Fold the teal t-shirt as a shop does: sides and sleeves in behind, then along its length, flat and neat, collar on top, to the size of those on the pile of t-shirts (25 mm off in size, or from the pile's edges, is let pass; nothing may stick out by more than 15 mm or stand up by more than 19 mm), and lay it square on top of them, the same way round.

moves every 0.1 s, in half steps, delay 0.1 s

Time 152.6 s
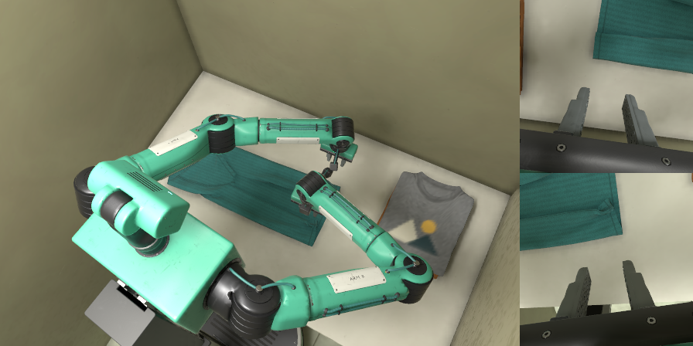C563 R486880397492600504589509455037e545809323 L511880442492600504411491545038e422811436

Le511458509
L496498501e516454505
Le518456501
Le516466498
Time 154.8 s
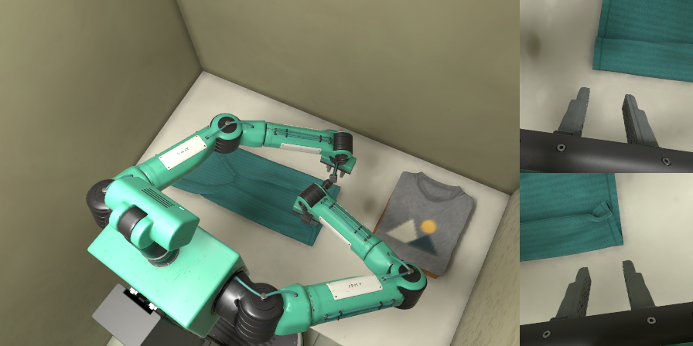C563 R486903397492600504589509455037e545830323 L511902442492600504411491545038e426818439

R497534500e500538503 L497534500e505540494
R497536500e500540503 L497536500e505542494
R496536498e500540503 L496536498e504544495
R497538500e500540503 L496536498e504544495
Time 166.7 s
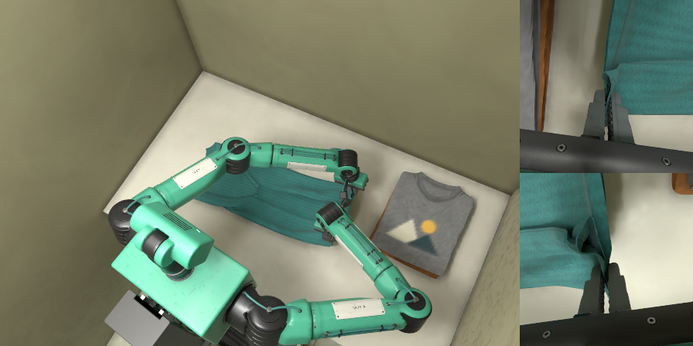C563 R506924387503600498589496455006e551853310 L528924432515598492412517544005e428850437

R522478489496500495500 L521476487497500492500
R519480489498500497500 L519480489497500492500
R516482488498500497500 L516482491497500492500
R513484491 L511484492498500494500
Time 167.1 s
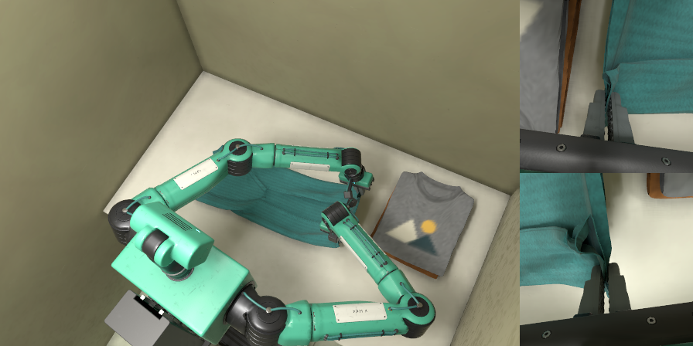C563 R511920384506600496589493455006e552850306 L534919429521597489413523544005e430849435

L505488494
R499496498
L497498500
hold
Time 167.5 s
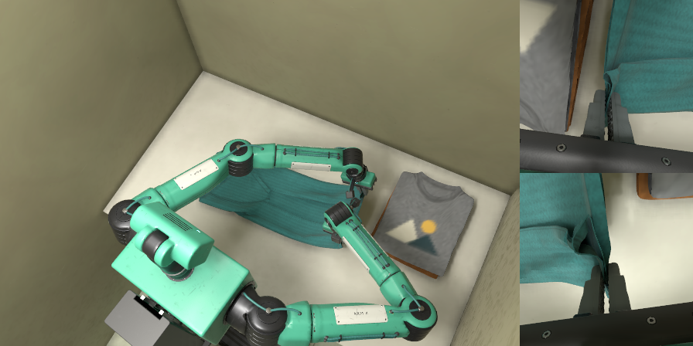C563 R513918383507600496589492455006e553849305 L536917428523597489414526543005e431849435

hold
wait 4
R491492504 L490492503
R483486507 L481486509
R480484510 L477484512
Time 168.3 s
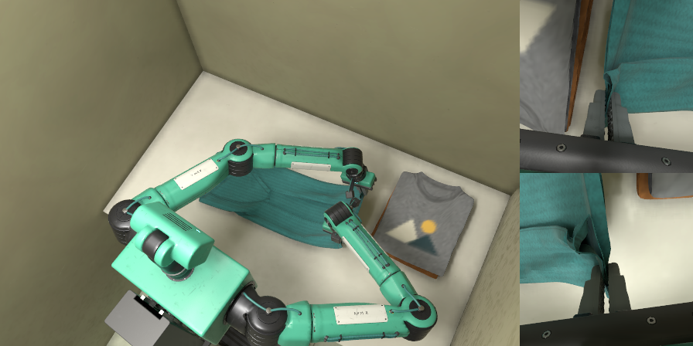C563 R513917383507600496589492455006e552849306 L535917428523597489414526544005e430849436

R477484509501500502500 L474482512
R475482510 L474482512e485486523
R474480512501500502500 L474480512e482486523
R472478513501498502500 L471478514
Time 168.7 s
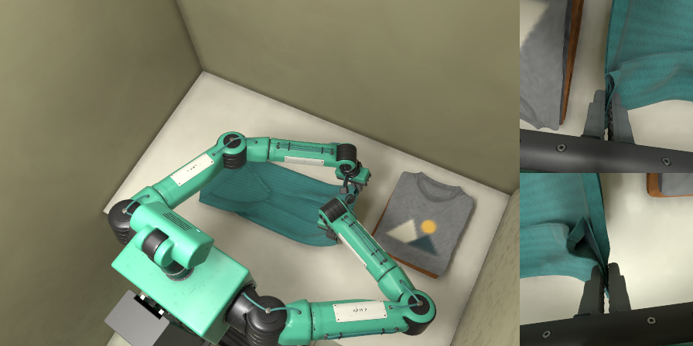C563 R508914386506600496589493455006e552849309 L531914431523597489414526543005e425846442

R471478514 L466478515
R468476514501500502500 L465478516500498500500
R466474515502500503500 L465476516
R465474516e496494532 L463474517
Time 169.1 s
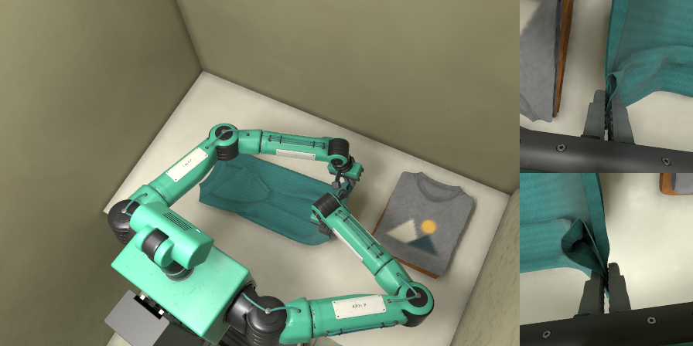C563 R502909389505600497590494456006e552848314 L524909434523597489413526543005e419844449

R463474517500500503500e495492538 L463472517
R463472517500500503500 L461472518
R461472518501498502500 L459470518
R459470518501498502500 L457470519e463480527
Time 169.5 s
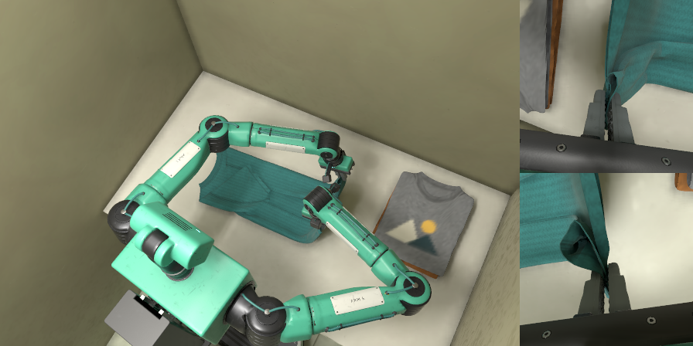C563 R495904393503600498590497456006e551847322 L516904438523597489413526543005e411841455

R459468518502500503500 L457468519500498500500
R457468519 L457468519
R457470519501498502500 L455470520
R455466520 L455466523
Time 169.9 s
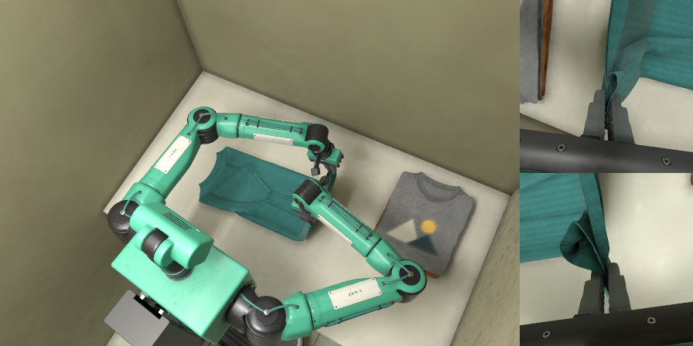C563 R486897397501600499590499456006e549846330 L507897442523597489413525542005e403837462

R455464520501500502500 L454464521
R451458521 L451460521
R451456521 L451456521
R451454521e477474554 L451452521
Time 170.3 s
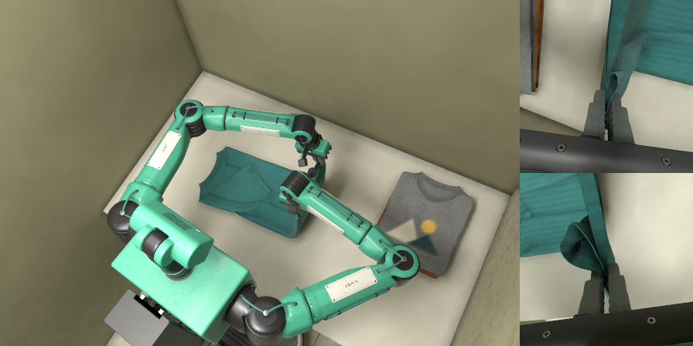C563 R477890402500600500590500457006e545844341 L497890447523597489413526542005e392834467

R451456521 L451454521
R451458521 L453458520
R453464520 L455464520
R454468519 L455468520e461484511
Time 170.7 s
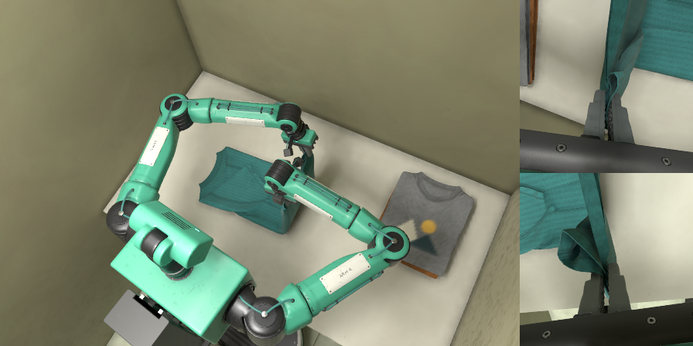C563 R466880407500600500590500457006e539838353 L487880452523597489413526542005e382829471

R457474516e473468542 L456476517e461484511
R459484515499500498500e475456538 L459484515
R462492515e474468536 L462492515
R463502514499500498500 L465502516
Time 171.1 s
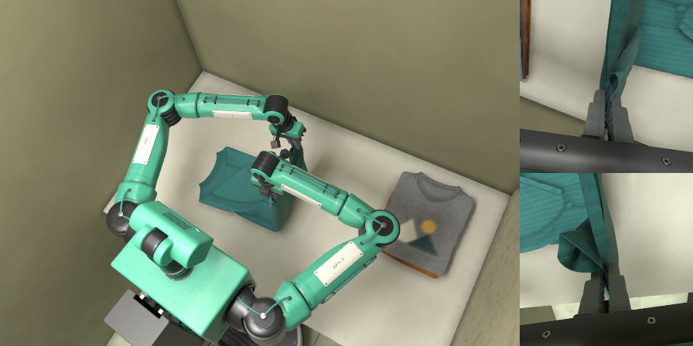C563 R456875412500600500590500457006e533832363 L478875457523597489413526542005e372826473

R466508515499500498500 L466508515
R468512514499500496500 L469512512e469500505
R470520510499500496500 L471520511e474508502
R473524510 L473522510e477512502
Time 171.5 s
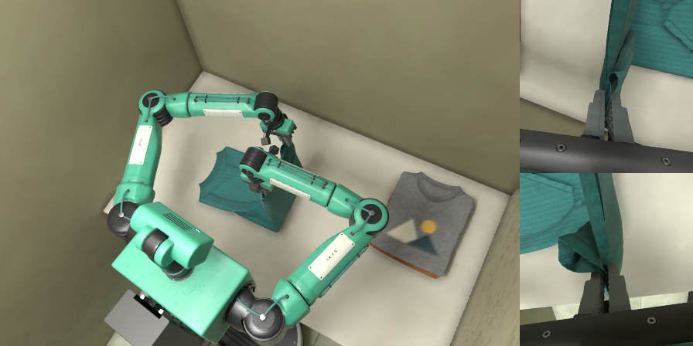C563 R449877416502600498590497457006e527830370 L470877461523597489413526542005e365827474

R476528508499500498500 L474526509
R479526508498500497500 L479524508
R479524508 L479524508
R479524505500500497500 L480526507
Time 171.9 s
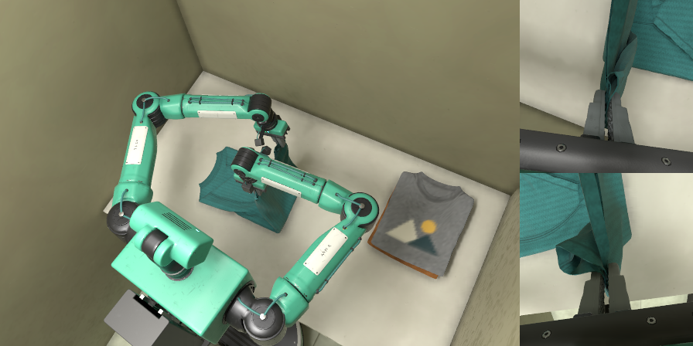C563 R443883418505600497590495457006e521833375 L464882463523597489413526542005e359830474

R485522503 L484524505
R493514500 L491512501
R499504498
L502498496
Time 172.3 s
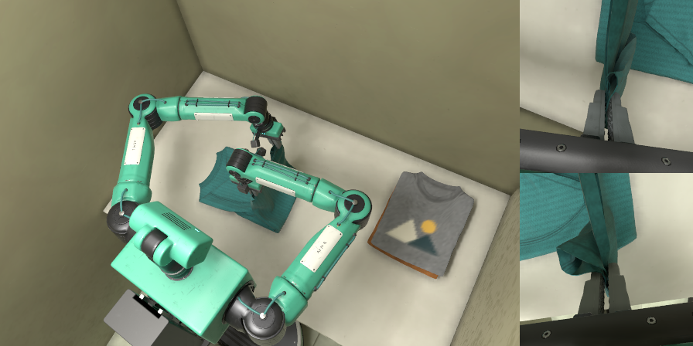C563 R440888420506600497590493457006e518835378 L461888465523597489413526542005e355833474

hold
hold
hold
R502498496 L502498496
R502496493
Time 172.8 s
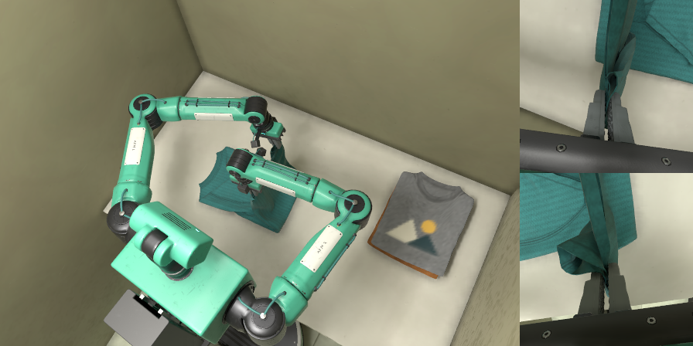C563 R440888420506600497590494457006e518835378 L461888465523597489413526542005e355833474

L503496498
R500498497
L500498497
hold
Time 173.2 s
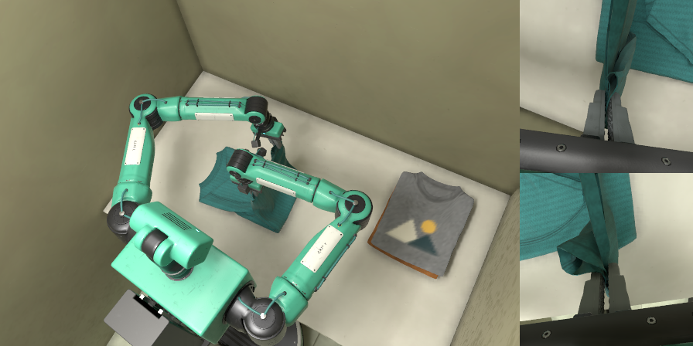C563 R440887420506600497590494457006e518835378 L461887465523597489413526542005e356833474

hold
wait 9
R494498499499500498500 L494496499
R487498502 L487496502
R479496505 L480498507
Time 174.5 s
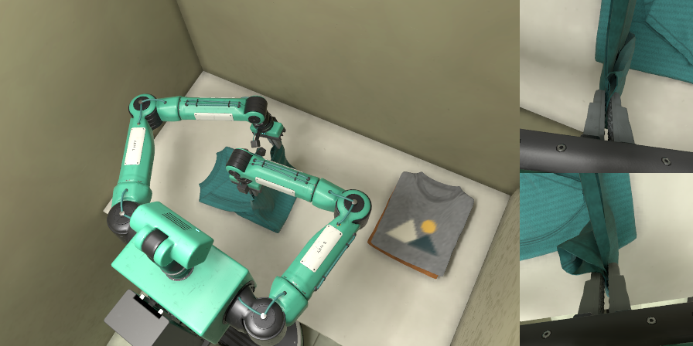C563 R439887420506600496590493457006e518835378 L460887465523597489413526542005e355833474

R476496508500500497500 L477498509
R477498509 L476496508
R476498508499500498500 L476496508
R478496506499500498500 L479496508
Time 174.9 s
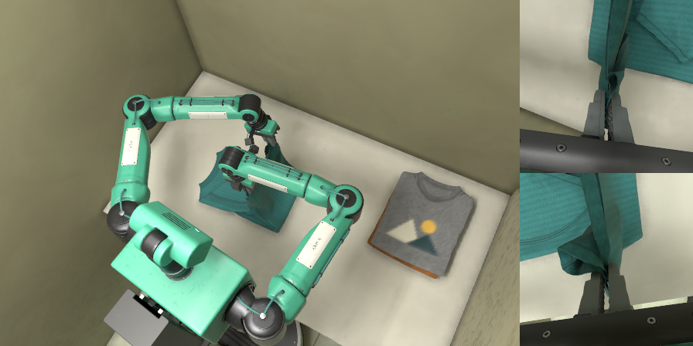C563 R434887422508600496590491457006e513834382 L455887468523597489413526542005e350833474

R478496506 L480496507
R480498507 L480496507500498500500
R484498505499500498500 L484498505
hold
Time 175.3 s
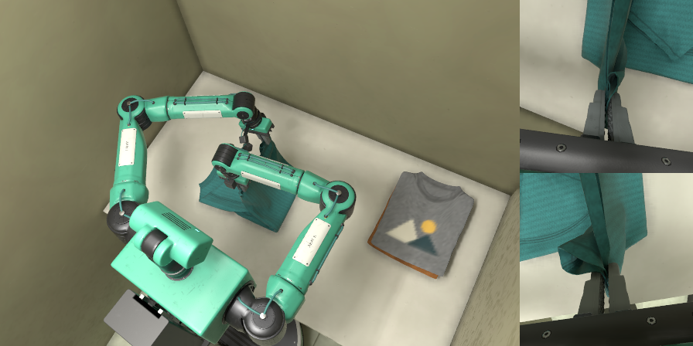C563 R429887424509600495590490457006e508834386 L451887470523597489413526541005e345833474

R499498498 L499498498
hold
hold
hold
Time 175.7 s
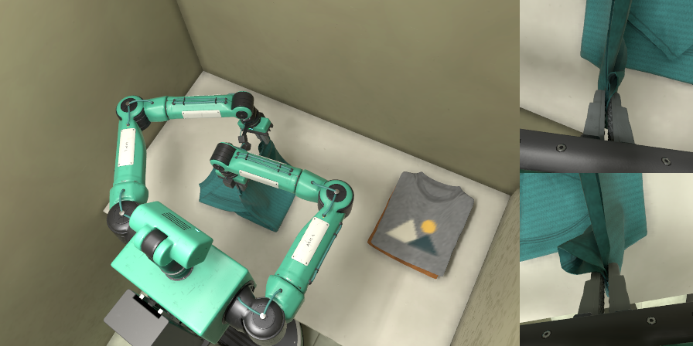C563 R429887425509599495590489457006e506834386 L450887470523597489413526541005e344833474

hold
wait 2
Re502498499 Le503494500
hold
Re500498500 Le502494499
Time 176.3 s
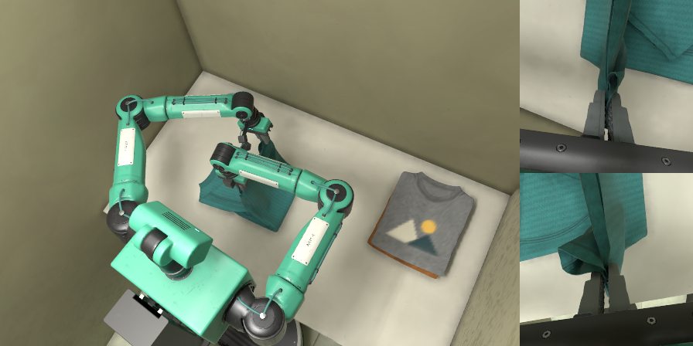C563 R429887425509599495590489457006e506834386 L450887470523597489413526541005e344832474

R500500497e500496500 Le503496498
Re500492497 Le503494500
Re500492497 Le503492500
Re500490497 L500500497e503488500
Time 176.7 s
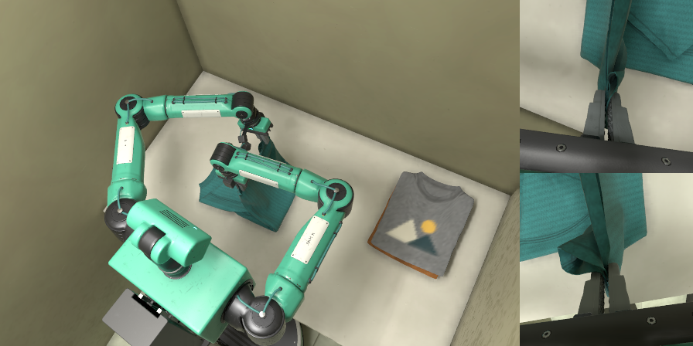C563 R429887425509599495590489457006e506832386 L450887470523597489413526541005e344831474

Re500488497 Le504482499
Re500486497 Le504482499
Re499484498 Le504482499
Re499486498 Le504484499
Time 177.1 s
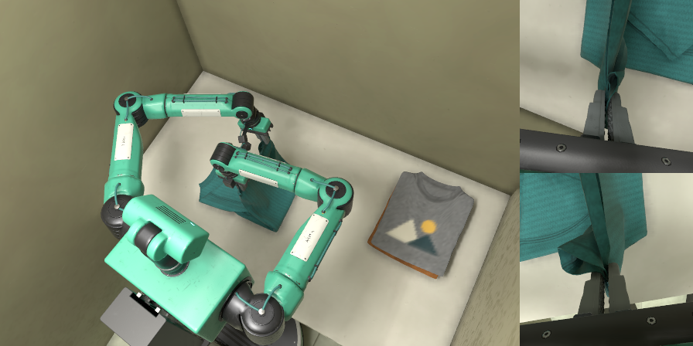C563 R429887425509599495590489457006e506829386 L450887470523597489413525541005e345827474

Re499488498 Le505486496
Re499486496 Le506482498
Re498482497 Le506478498
R500500497e498482497 Le506480498
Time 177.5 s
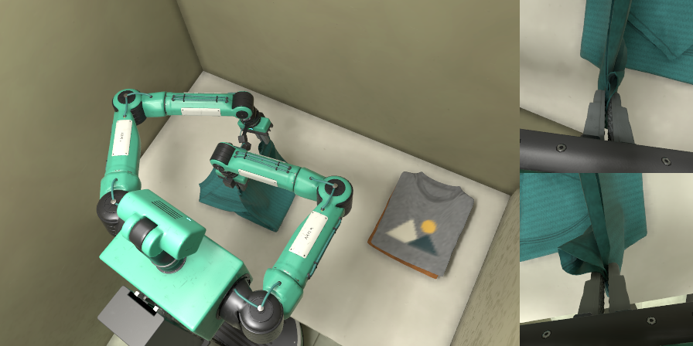C563 R429887425509599495590489457006e506826385 L450887470523597489412525541005e345822473

Re498482497 Le506482498
Re498482497 Le508482497
Re498482497 Le508480497
Re498482497 Le508480497
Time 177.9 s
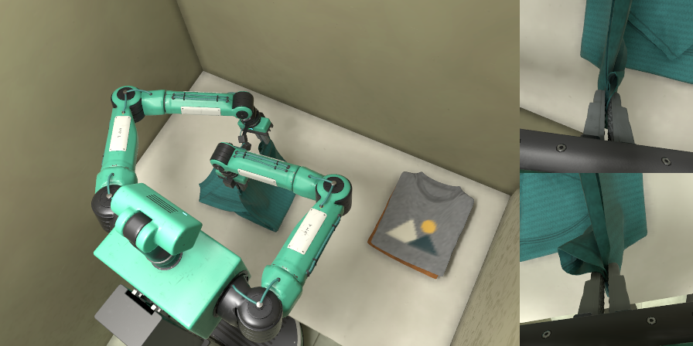C563 R429887425509599495590489457006e505822385 L450887470523597489413525541005e346818473

Re498484497 L502496496e508482497
R500496497e496484495 Le508482497
Re496480495 Le508480497
Re498482497 Le508482497
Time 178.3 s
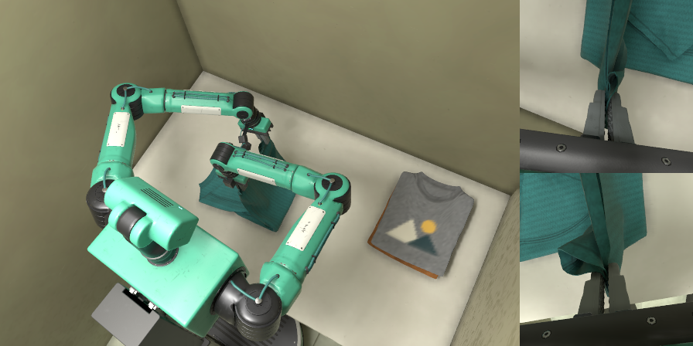C563 R429887425509599495590489457006e504818384 L450887470523597489413525541005e347813472

Re498488497 Le506488498
hold
R500496497e500496497 L500494497e504496499
hold
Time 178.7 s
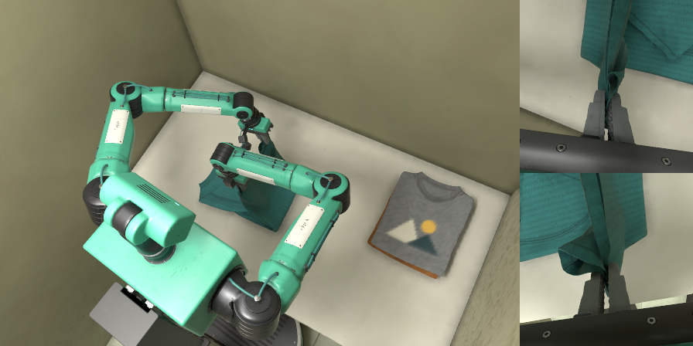C563 R429887425509599495590489457006e503815384 L450887470523597489412525541005e347810472

hold
L500498497
hold
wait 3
R504496495 L502498496
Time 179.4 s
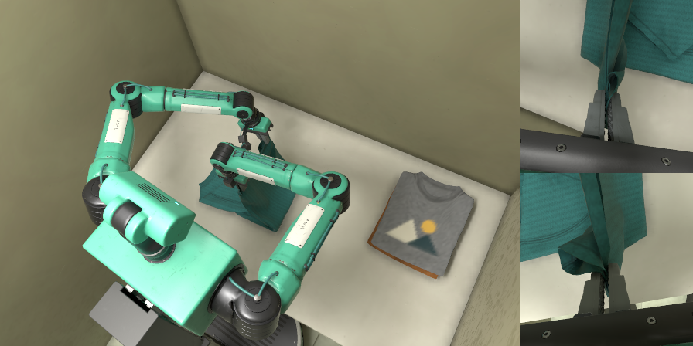C563 R429887425509599495590489457006e503815384 L450887470523597489413525541005e348809472

R507498492 L507498492499502498500 B500501502
R510498490502502499500 L513498488 B501502505
R512498489 L517496485500502500500 B501503507
R515498487500504500500 L523498484500504500500 B502504509
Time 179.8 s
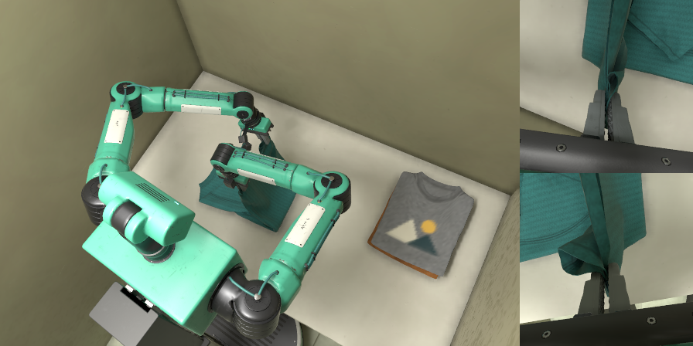C563 R429887425510599495590489457006e504815384 L450887470523597489413526541005e347810472

R522498482500506500500 L528498480500506500500 B502505511
R527498479500506500500 L534498476500506500500 B502505513
R529498478500506500500 L538496474502506499500 B502506515
R531498474500506500500 L542496469502506499500 B503507517
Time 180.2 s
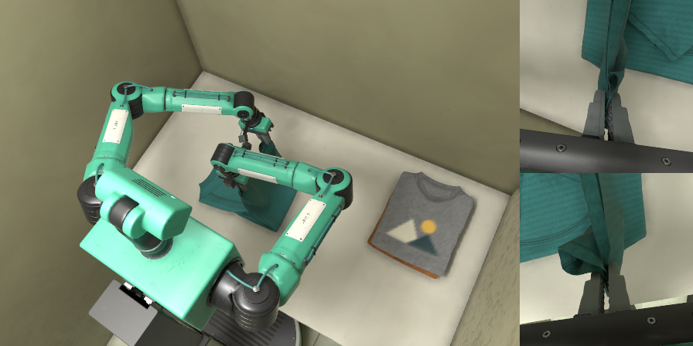C563 R429887425510599495590489457006e505815387 L451887470523597488413526542005e348811472

R533498474500506500500 L546496468500506500500 B503508518
R537498472500508500500 L548498467500508500500e556504498 B503508519
R539498472500510500500 L551498464499508498500e557502498 B503509521
R540498469500508500500 L554498461499508498500 B504509522
